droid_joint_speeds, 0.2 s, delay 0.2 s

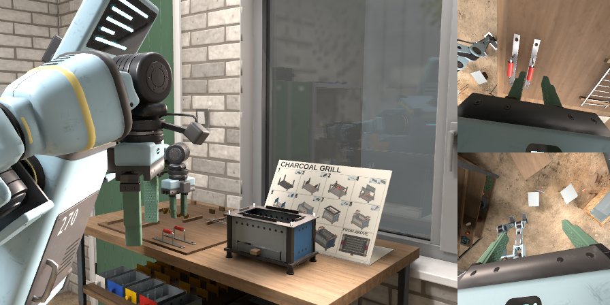R joints 148 75 -94 128 -64 108 -124, 330 -341 305, 1 0 -100, 0 -100 0, 110. L joints 129 114 -108 121 83 -92 -34, 257 556 99, 0 0 -100, 66 75 0, 34. Torso joints 445. Base. Camera 471 -987 482, -3 99 -11, 100 3 0

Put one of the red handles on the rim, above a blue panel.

[0.00, 0.00, 0.00, 0.00, 0.00, 0.00, 0.00, 0.00, -0.12, -0.05, -0.22, -0.02, -0.12, 0.31, 0.06, 0.69, 0.000, 0.000, 0.000, 0.00]
